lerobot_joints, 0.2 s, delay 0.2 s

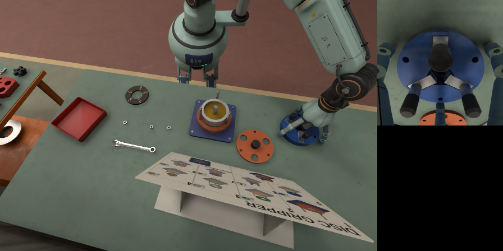R joints -35 49 64 -7 59 51, 501 362 19, 0 -1 -100, 98 -22 0, 142, tips 0 -82 146, 70 41 147, -71 41 147. Torso joints 224. Base. Camera 806 -47 614, -48 -2 -88, 1 100 -2
{"j1.pos": -34.8, "j2.pos": 49.0, "j3.pos": 64.2, "j4.pos": -7.0, "j5.pos": 59.4, "j6.pos": 50.6, "grip.pos": 100, "thumb_x.pos": 0.0, "thumb_y.pos": -81.8, "thumb_z.pos": 146.4, "index_x.pos": 70.3, "index_y.pos": 40.6, "index_z.pos": 146.5, "middle_x.pos": -71.3, "middle_y.pos": 41.4, "middle_z.pos": 146.7, "t1.pos": 224.0, "forward.pos": 0.0, "left.pos": 0.0, "turn_left.pos": 0.0}

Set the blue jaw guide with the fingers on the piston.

{"j1.pos": -34.7, "j2.pos": 49.2, "j3.pos": 64.6, "j4.pos": -7.1, "j5.pos": 58.8, "j6.pos": 50.6, "grip.pos": 95, "thumb_x.pos": 0.0, "thumb_y.pos": -74.6, "thumb_z.pos": 146.6, "index_x.pos": 63.7, "index_y.pos": 36.9, "index_z.pos": 146.7, "middle_x.pos": -65.1, "middle_y.pos": 37.6, "middle_z.pos": 146.9, "t1.pos": 224.1, "forward.pos": 0.1, "left.pos": -0.1, "turn_left.pos": 0.0}
